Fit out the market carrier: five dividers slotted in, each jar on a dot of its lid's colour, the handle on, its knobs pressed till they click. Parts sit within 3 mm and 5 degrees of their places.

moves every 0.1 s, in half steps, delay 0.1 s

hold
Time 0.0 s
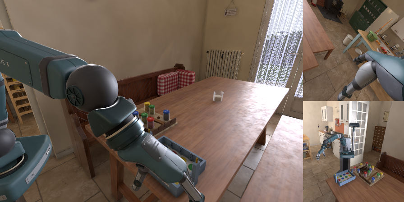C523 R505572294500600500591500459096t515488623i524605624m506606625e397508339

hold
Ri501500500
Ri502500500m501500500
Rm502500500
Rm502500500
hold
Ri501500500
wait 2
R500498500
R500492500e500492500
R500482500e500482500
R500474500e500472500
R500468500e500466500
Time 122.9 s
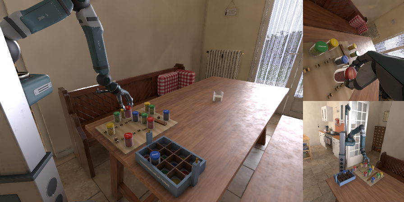C523 R464602460526596486549500587039t515519625i524573626m506574625e426464431

R600496435499524498500
R598496432500524500500
R594498427500524500500
R591498422499524498500
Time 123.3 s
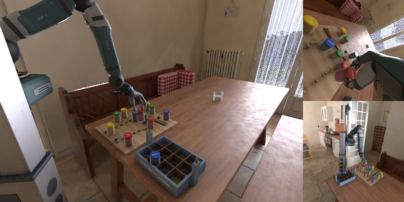C523 R485601447523596481563500577039t515519625i524573626m506574625e434465421

R587496417501522497500
R581496413499522498500
R577496410500522500500
R574496408500522500500
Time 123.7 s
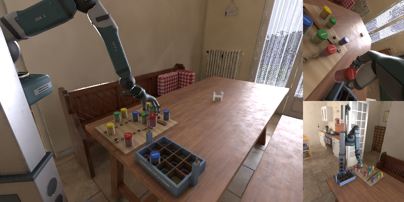C523 R502601430520595478575500566039t515519625i524573626m506574625e441468410

R569496403499522498500
R565498399499522498500
R560498397499522498500
R557496396500520500500
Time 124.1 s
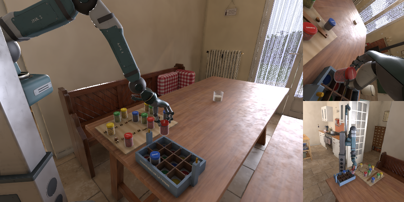C523 R516601410516596475585500553039t515519625i524573626m506574625e445471399

R552496394500520500500
R548496391500520500500
R543496389499520498500
R536496390499520498500
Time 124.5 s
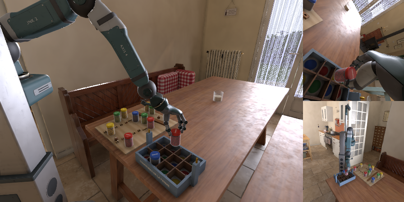C523 R527600388512596473592500540039t515519625i524573626m506574625e449474387

R530498400499518498500
R524498416500514500500
R515506442500510500500
R507512468
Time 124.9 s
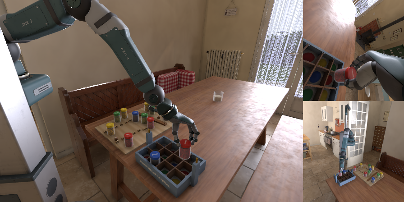C523 R533600369508596472596500529039t515519625i524573626m506574625e450478377

R502512486
R500508496
R499504498
hold
